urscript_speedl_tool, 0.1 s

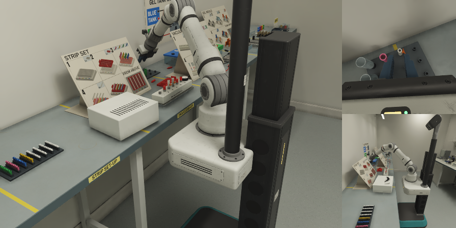R -182 518 1817, -42 75 50, 77 1 64, 22. Base. Camera 1463, -1 43 90, 100 2 0

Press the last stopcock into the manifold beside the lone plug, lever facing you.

speedl(in_tool([0.048, 0.014, 0.056, 0.02, -0.05, -0.16]), a=5)
rq_move(205)
set_base([0.000, 0.000, 0.00])
